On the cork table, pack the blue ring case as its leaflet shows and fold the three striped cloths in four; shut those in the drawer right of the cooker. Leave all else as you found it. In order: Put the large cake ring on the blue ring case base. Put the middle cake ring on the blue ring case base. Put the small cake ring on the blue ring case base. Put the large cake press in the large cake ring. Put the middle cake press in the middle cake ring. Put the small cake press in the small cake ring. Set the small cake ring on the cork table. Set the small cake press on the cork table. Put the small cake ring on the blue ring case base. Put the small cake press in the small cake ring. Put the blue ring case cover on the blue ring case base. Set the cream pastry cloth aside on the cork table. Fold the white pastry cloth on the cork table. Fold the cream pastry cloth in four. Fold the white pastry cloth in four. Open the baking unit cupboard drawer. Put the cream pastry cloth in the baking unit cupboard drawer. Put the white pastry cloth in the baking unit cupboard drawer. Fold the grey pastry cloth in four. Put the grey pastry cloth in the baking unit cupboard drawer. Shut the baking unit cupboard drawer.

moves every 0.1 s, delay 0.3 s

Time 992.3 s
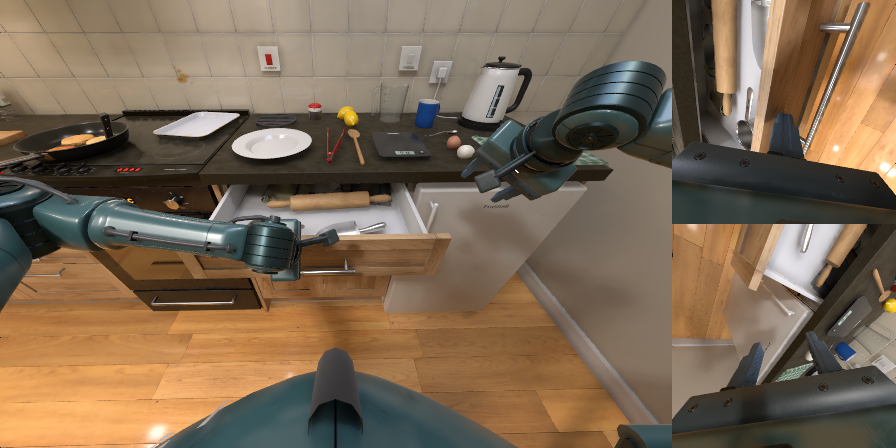C542 R571558344508578563430460559060e628530267 L478600336500577563500563423000e404543300 E500541

L500500505
R500500500 L500500505502500500500
L500500505
L500500505
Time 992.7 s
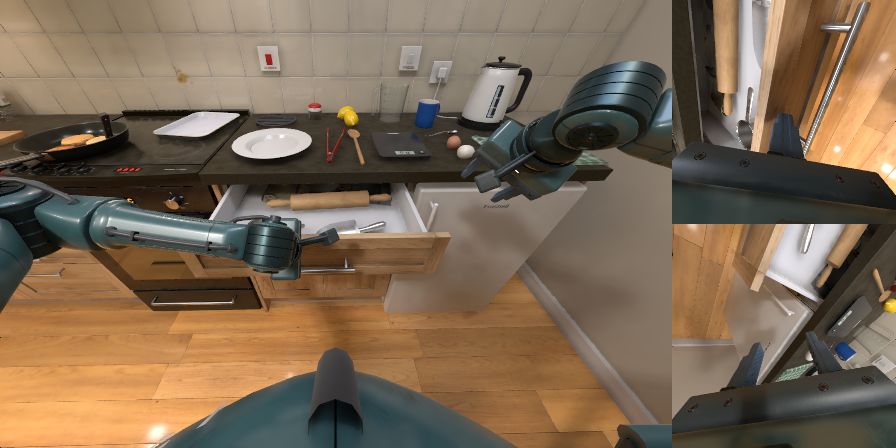C542 R571558344508578563430460559060e628530267 L478600338500577564500564423000e405543300 E500541

L500501506501500500500e502497501
L500501506
L500501506502501500500
L500501506
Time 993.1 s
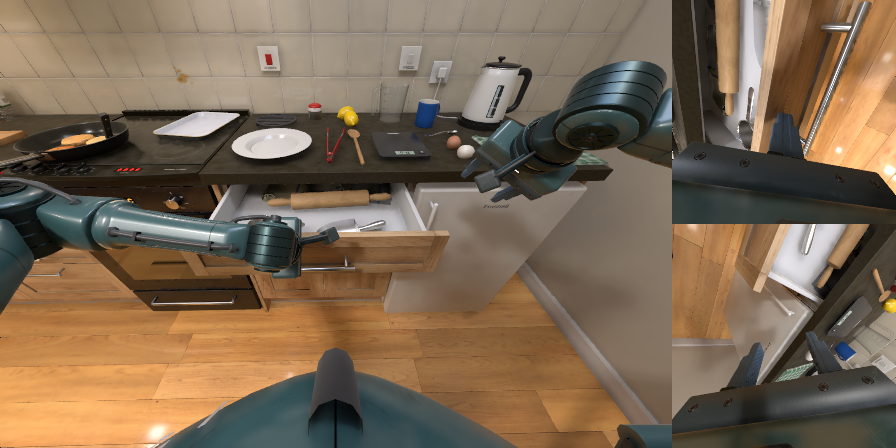C542 R571558344508578563430460559060e628530267 L478600339500576565500565424000e405543300 E500541

L500501507501500500500
L500501507501500500500
L500501507502500500500
L501501507
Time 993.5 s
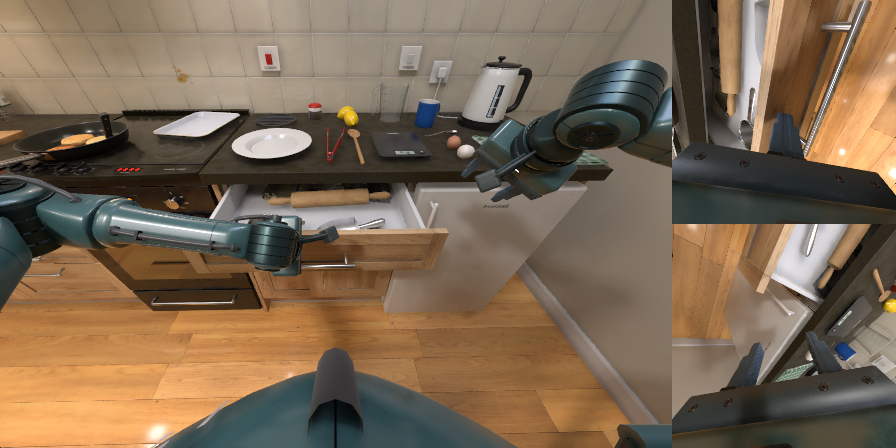C542 R571558344508578563430460559060e628530267 L478600341500574567499567426000e405543300 E500541

L501501508501500500500
L501502508501500499500
L501502508502500499500
L500502508502501500500
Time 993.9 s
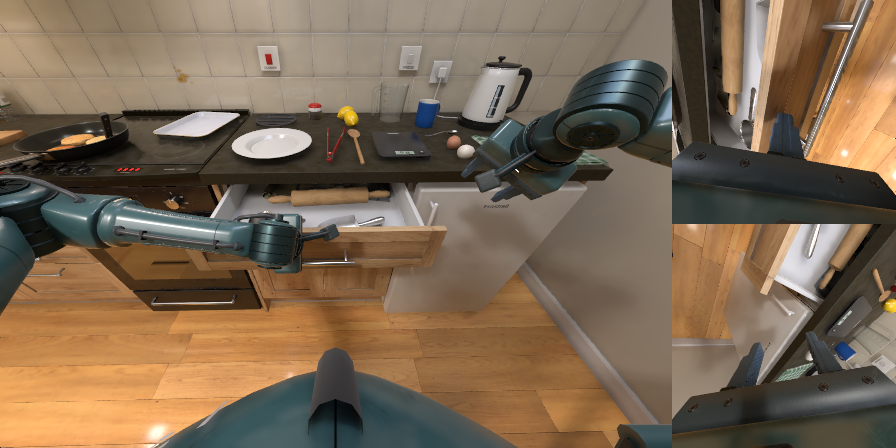C541 R571558344508578563430460559060e628530267 L478600344499573569500569427000e405543301 E500541

L500502508502501500500
L500502509
L500502509501500500500
L500502509502500500500
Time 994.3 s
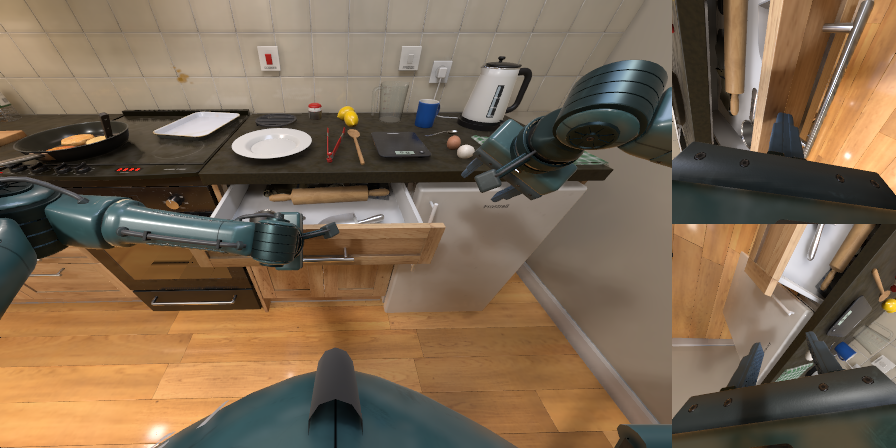C541 R571558344508578563430460559060e628530267 L478600346500571570500570429000e406543301 E500541

L500502509502500500500
L500502510502500500500
L500502510502500500500
L500502510502500500500
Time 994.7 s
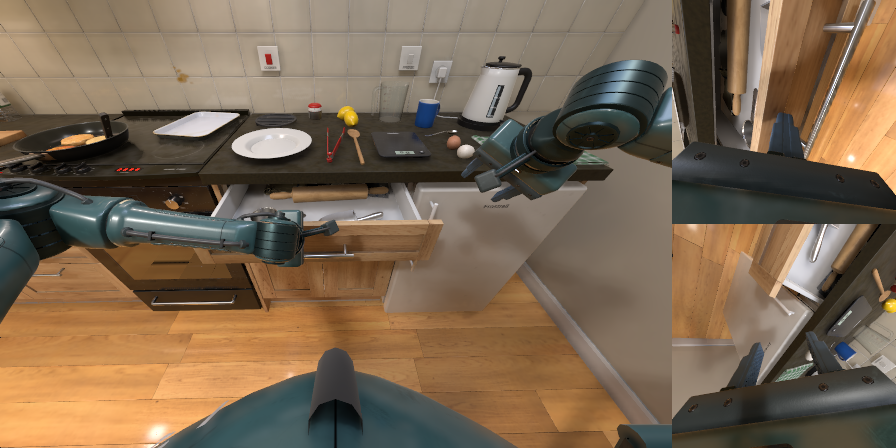C541 R571558344508578563430460559060e628530267 L478601350500569573500573431000e406544301 E500541

L500502510502500500500
L500502511502501500500
L500502511502501500500
L500502511502500500500
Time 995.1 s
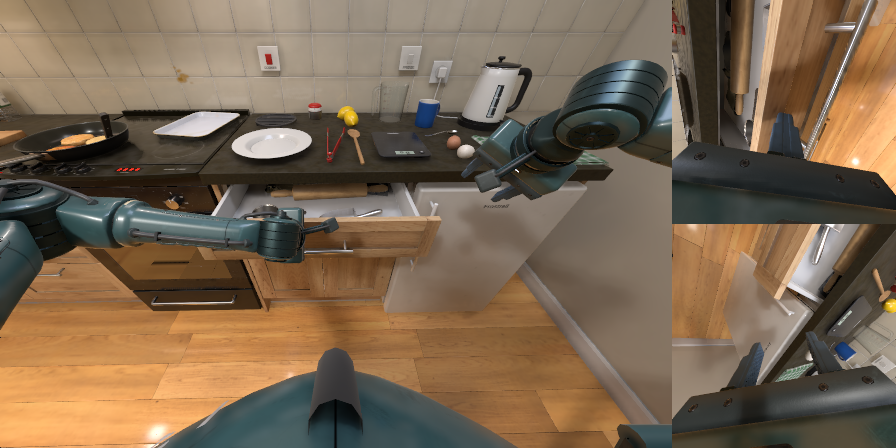C541 R571558344508578563430460559060e628530267 L478601353500567575500575433000e406545301 E500541

L500502511502500500500
L500502511502500500500
L500502512502500500500
L500502512502500500500e504499502
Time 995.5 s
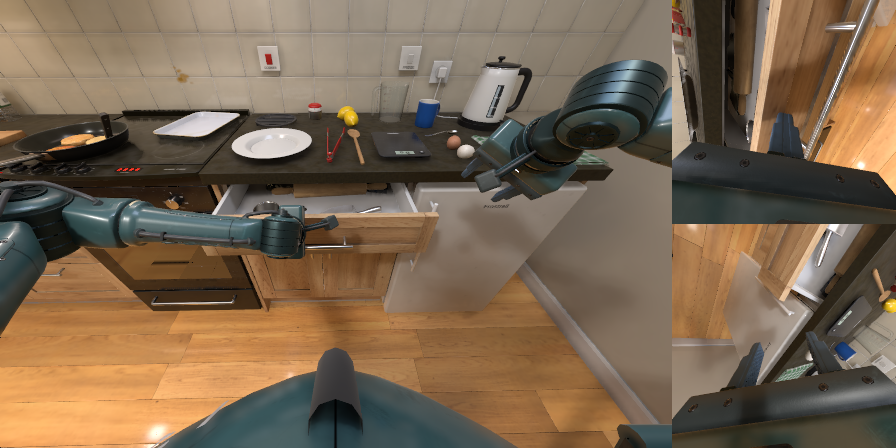C541 R571558344508578563430460559060e628530267 L478601357500564577500577436000e407545301 E500541

L500502512503500500500
L500502512503500500500
L500502512502500500500
L500502512502501500500
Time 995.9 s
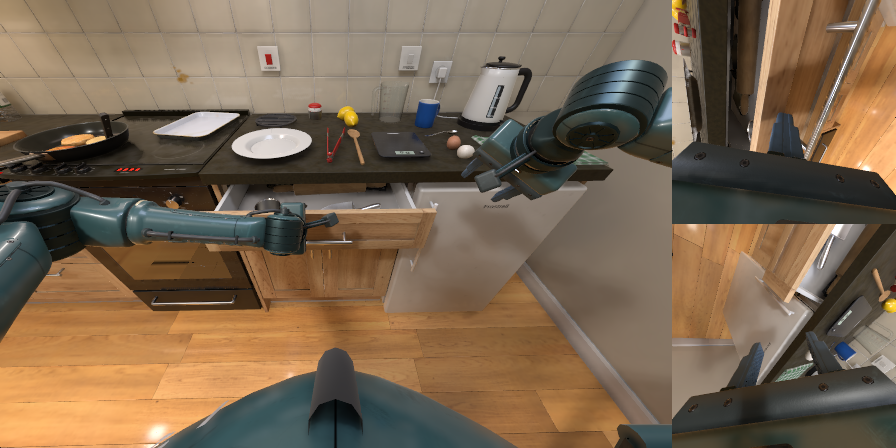C541 R571558344508578563430460559060e628530267 L478601362500561579500579439000e408546302 E500541

L500502512503501500500
L500502512503500500500
L500502512502500500500
L500502513502500500500
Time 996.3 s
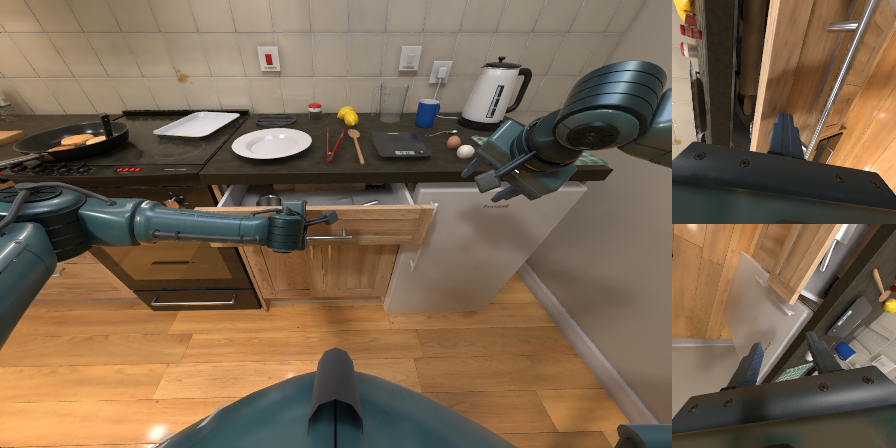C541 R571558344508578563430460559060e628530267 L478601366500558582500582442000e409546302 E500541

L501502513502500500500
L501502512502500500500
L500502511503500500500
L500502512
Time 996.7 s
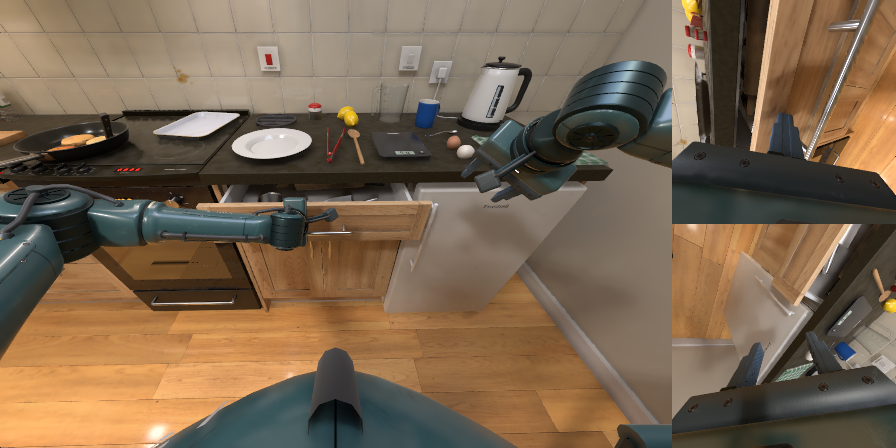C541 R571558344508578563430460559060e628530267 L478601372500554584500584446000e411548303 E500541

L500502512502501500500
L500502512503501500500
L500502512503500500500
L500501512502500500500
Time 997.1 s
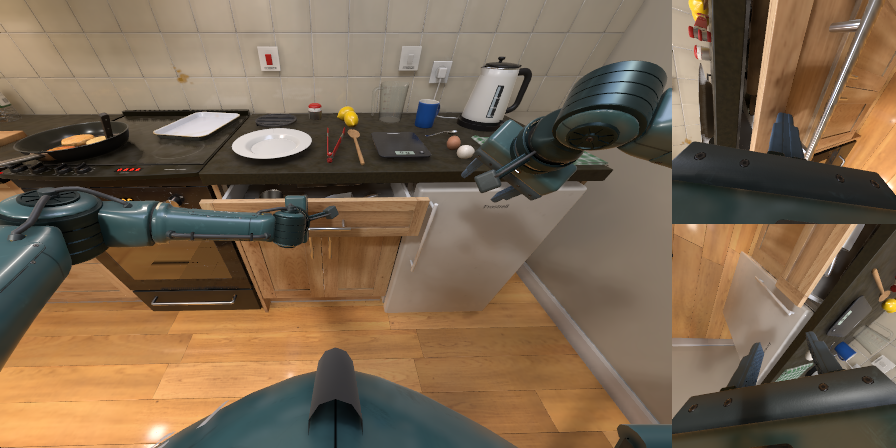C541 R571558344508578563430460559060e628530267 L478602376500551586500586449000e412549303 E500541

L500501512502500500500e505500502
L500502512503500500500e505500502
L500502512
L500502512502500500500
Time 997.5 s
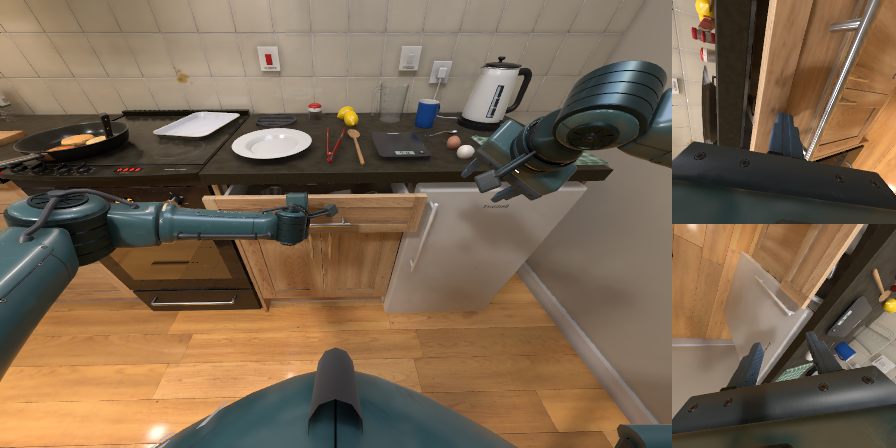C542 R571558344508578563430460559060e628530267 L478602380500548588499588452000e413550304 E500541

L500501512502500500500
L500501512503500500500
L500501512503500500500
L500501512502500499500
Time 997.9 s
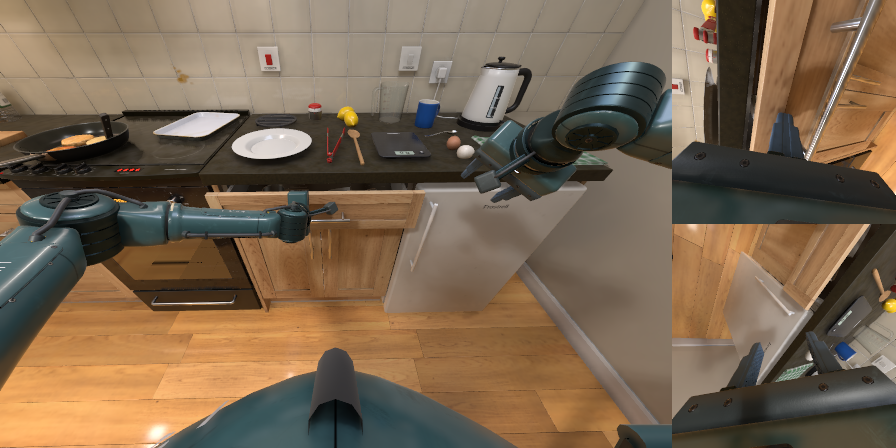C541 R571558344508578563430460559060e628530267 L478602385500544590499590456000e415551305 E500541

L500501512502500499500
L500502511503500500500
L500502511
L500502511502500500500
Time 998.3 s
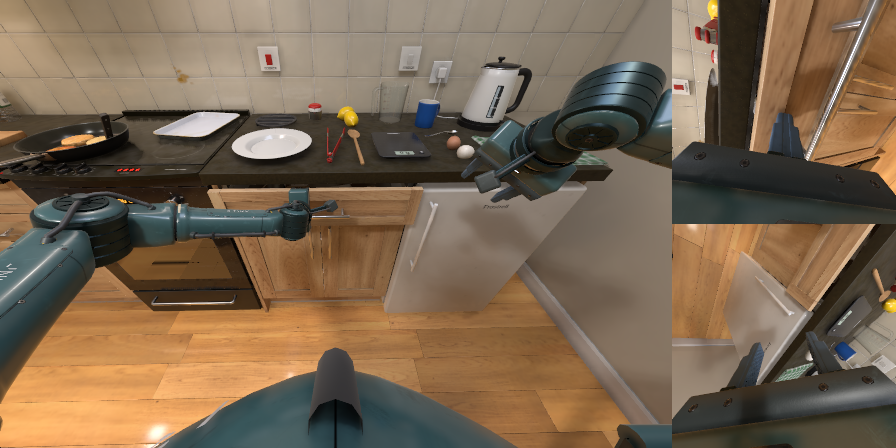C541 R571558344508578563430460559060e628530267 L478602391500540592500592460000e417553305 E500541

L500502512503500500500
L500502512503500500500
L500501512502500500500
L500501512502500500500
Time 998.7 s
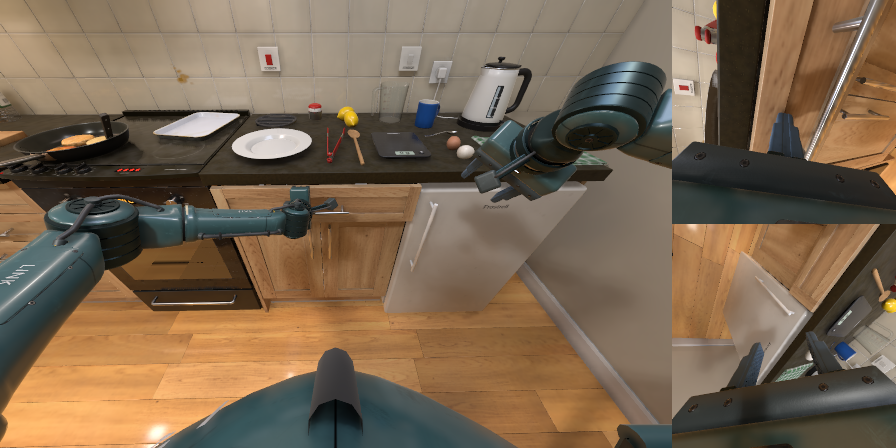C541 R571558344508578563430460559060e628530267 L478602395500536593500593464000e420554306 E500541

L500502512502500500500
L500502511503500500500
L500502511
L500501512502500500500
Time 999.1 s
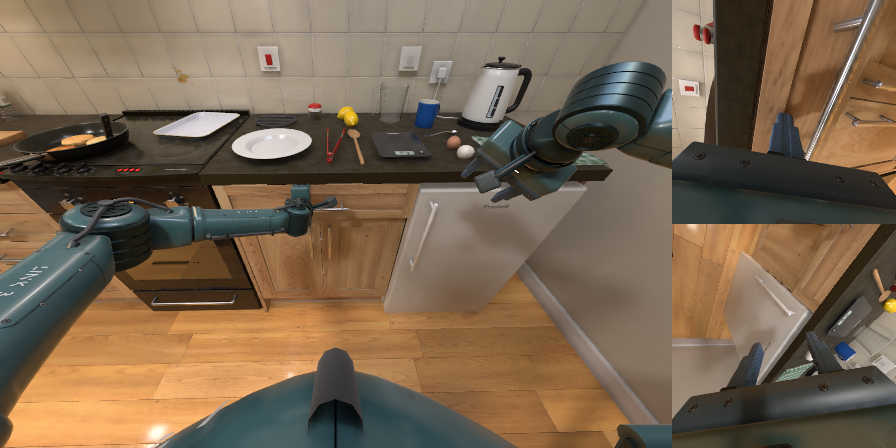C541 R571558344508578563430460559060e628530267 L478602400500532595500595468000e423556306 E500541

L500501511502500500500
L500501507
L500500502501500500500
hold
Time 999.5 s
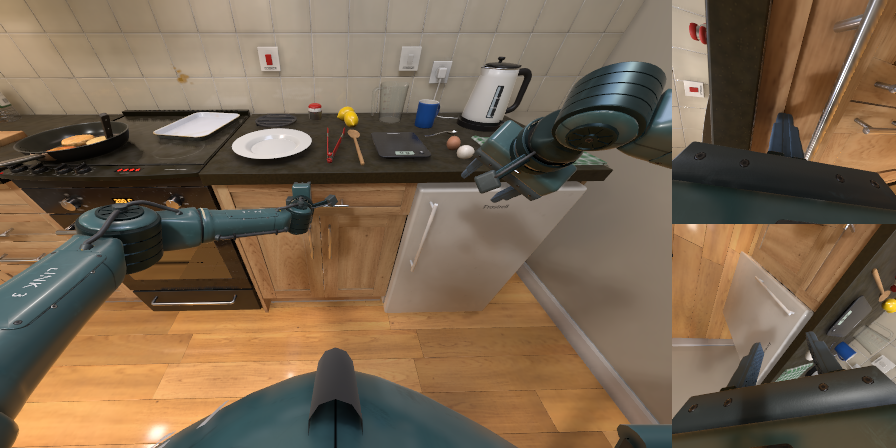C542 R571558344508578562430460559060e628530267 L478603404500529596500596471000e426558307 E500541

hold
hold
hold
hold
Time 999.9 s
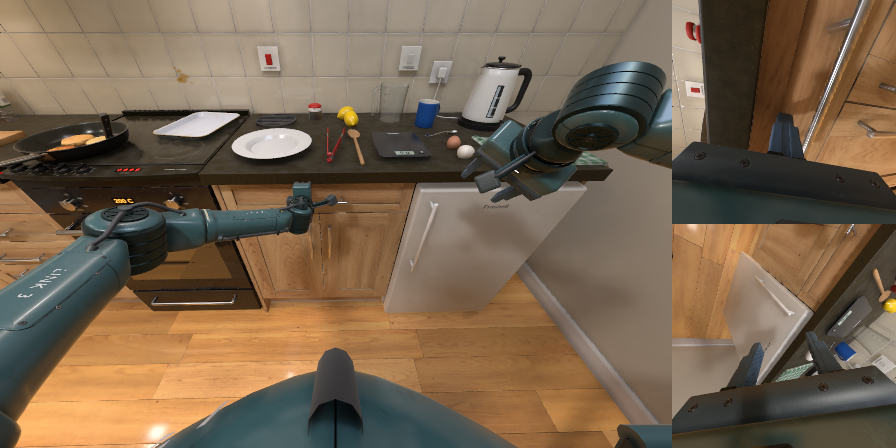C542 R571558344508578562430460559060e628530267 L478603405500528596500596472000e426558307 E500541

hold
hold
hold
hold
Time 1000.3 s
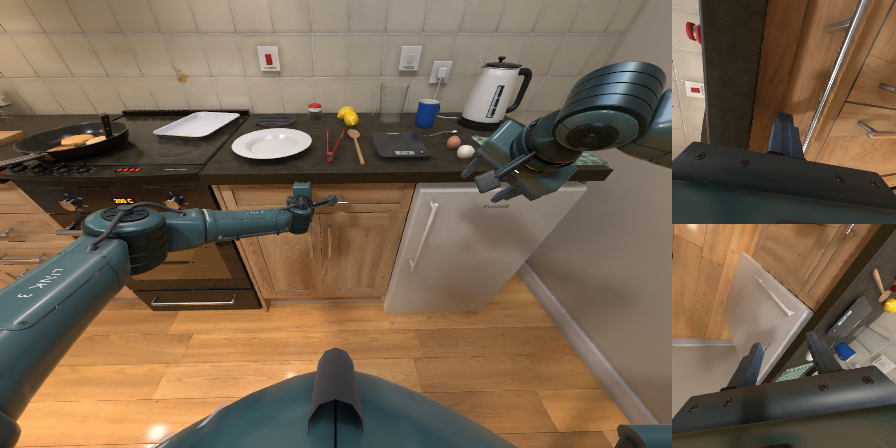C542 R571558344508578562430460559060e628530267 L478603405500528596500596472000e426558307 E500541

hold
hold
hold
L500500502e502497501
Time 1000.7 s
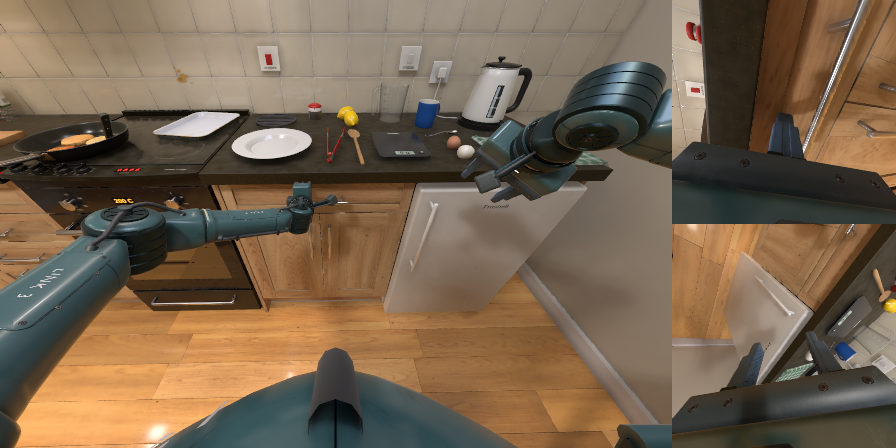C542 R571558344508578562430460559060e628530267 L478603405500528596500596472000e426558307 E500541

L500500503e504497502
L500500504501500500500
L500501504
L500501503
L500500503
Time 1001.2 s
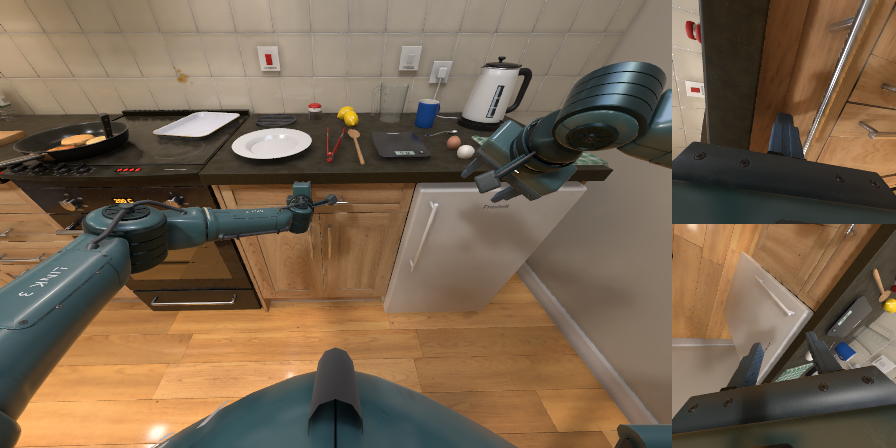C542 R571558344508578562430460559060e628530267 L478603406500528596500596472000e427557307 E500541

L500500503
L500500503
hold
hold
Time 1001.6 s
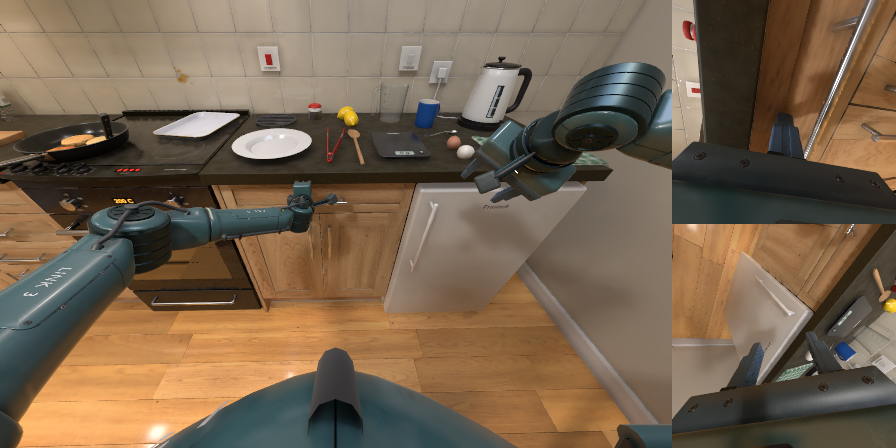C542 R571558344508578562430460559060e628530267 L478603407500527596500596473000e428558307 E500541

hold
L500495489
L500490477
L500488471499500500500
L500488471e480489496
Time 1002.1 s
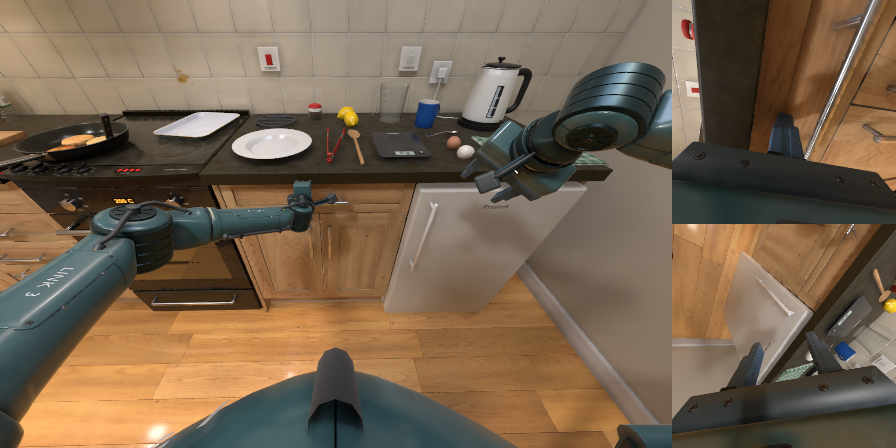C542 R571558344508578562430460559060e628530267 L478603407500527596500596473000e427558307 E500541

L499487472e481487496
L496487472499500500510
L493486472496500500500
L491484473494500500520
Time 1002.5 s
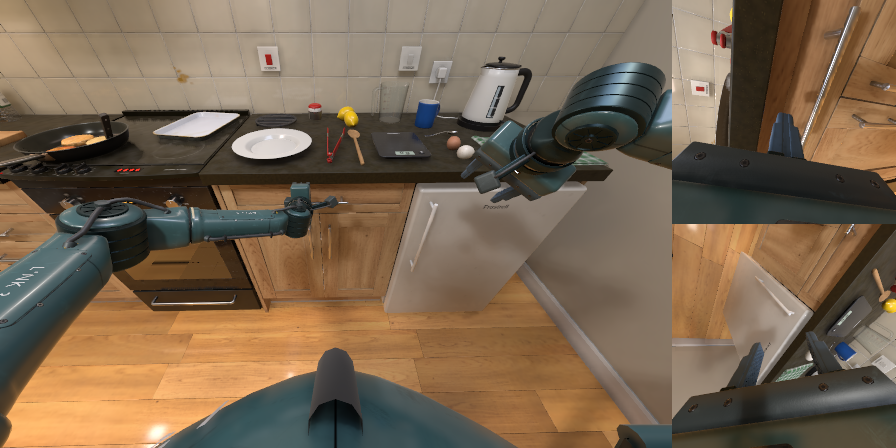C542 R571558344508578562430460559060e628530267 L478598396500528596500596472000e420555306 E500541

L488482473493500500500
L486483473492500500514
L485482474492500500500
L485482475493500500511e478479488
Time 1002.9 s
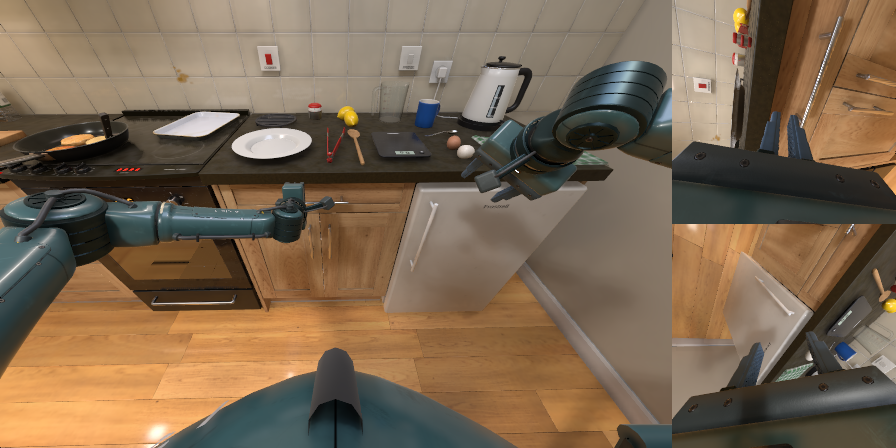C542 R571558344508578562430460559060e628530267 L476592384500533594500594467016e411549303 E500541

L485482475492500500500
L485483475492500500508
L486483477493500500500
L486483478493500500508
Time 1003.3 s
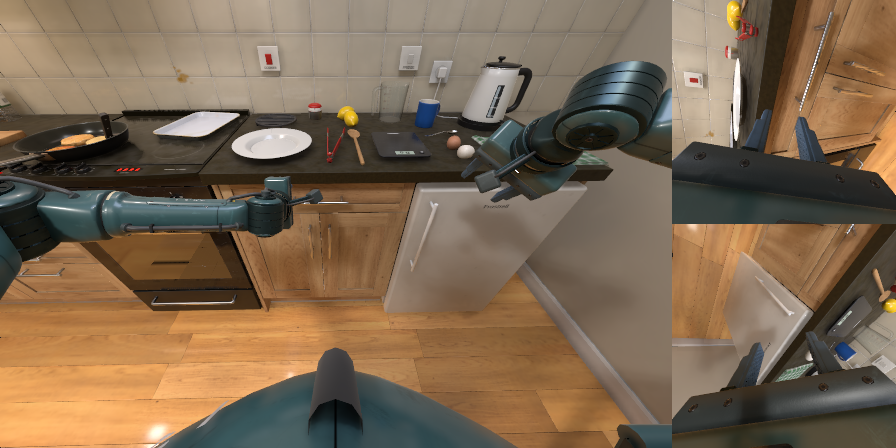C542 R571558344508578562430460559060e628530267 L469584372500545589500589455039e399539297 E500541

L486482479493500500500
L485482479493500500507
L485483480493500500500
L485483480493500500508
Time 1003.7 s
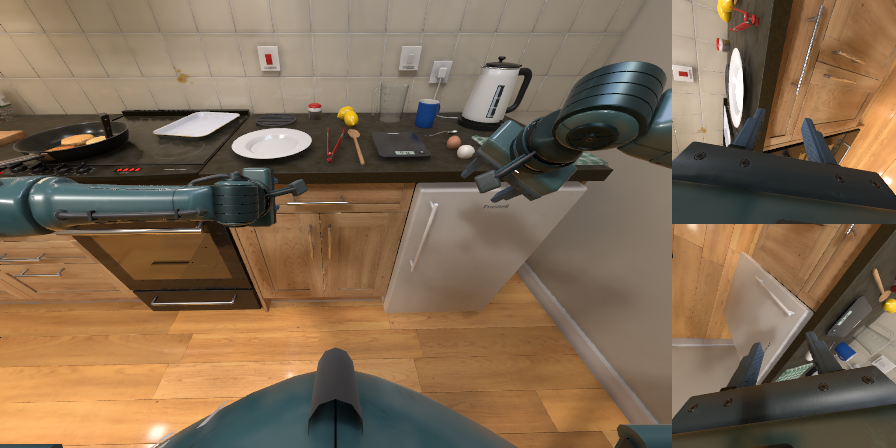C542 R571558344508578562430460559060e628530267 L463577362500554584500584446055e391534290 E500541

L486483480492500500500
L487484481493500500500e488487483
L492490488496500500500
hold
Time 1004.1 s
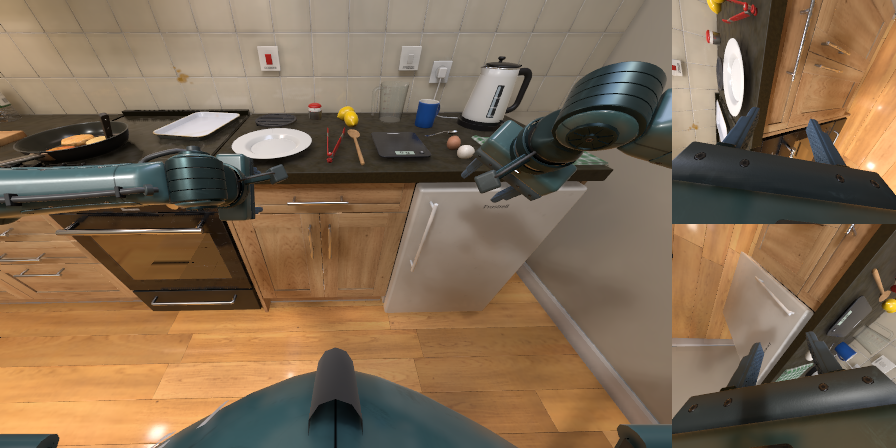C542 R571558344508578562430460559060e628530267 L457570354500562579500579438070e386530284 E500541

hold
hold
hold
hold
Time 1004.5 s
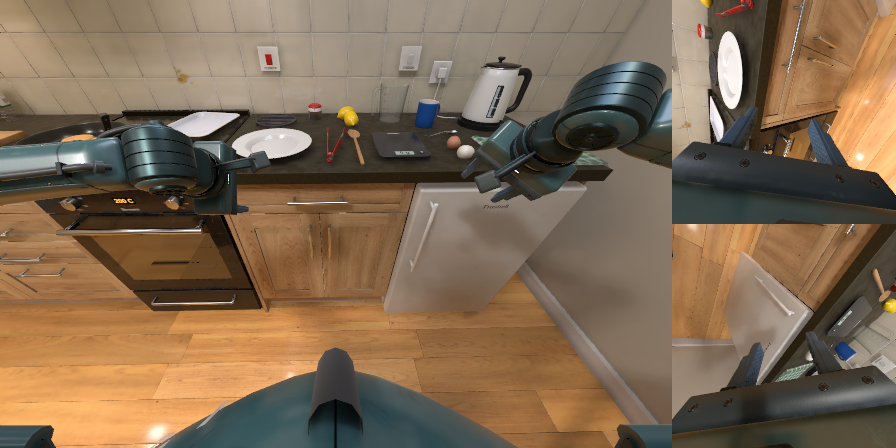C542 R571558344508578562430460559060e628530267 L453566349500567575500575433070e383527280 E500541

hold
hold
hold
hold
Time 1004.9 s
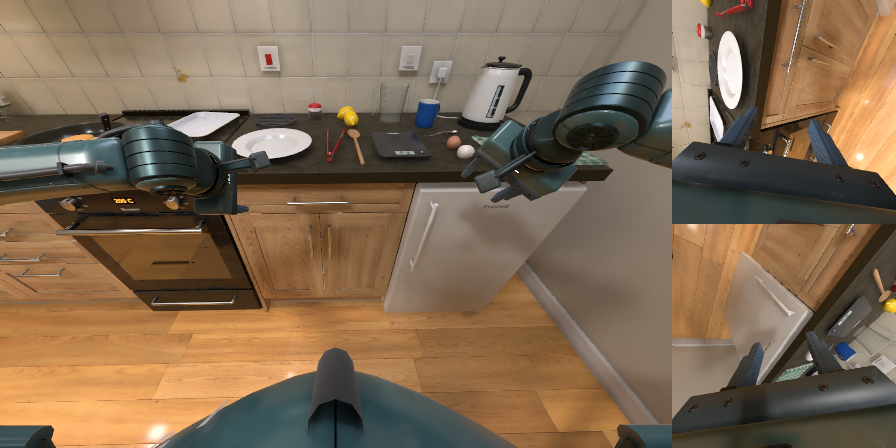C542 R571558344508578562430460559060e628530267 L453566349500567575500575433070e383527280 E500541

hold
hold
hold
hold
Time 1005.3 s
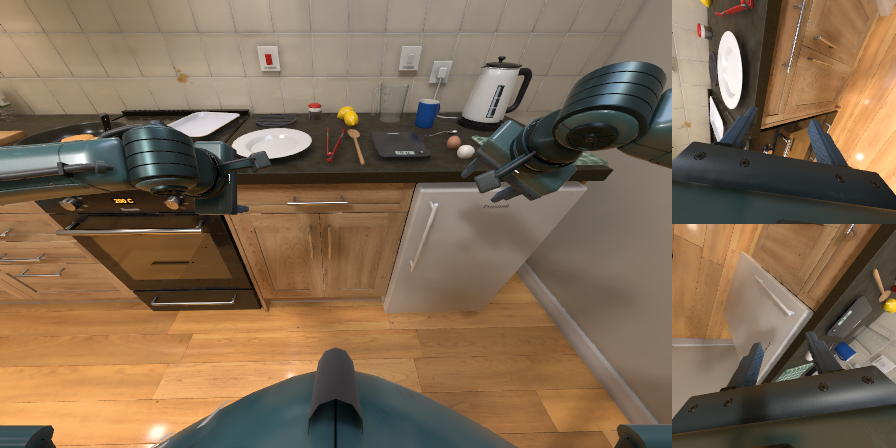C542 R571558344508578562430460559060e628530267 L453566349500567575500575433070e383527280 E500541

done
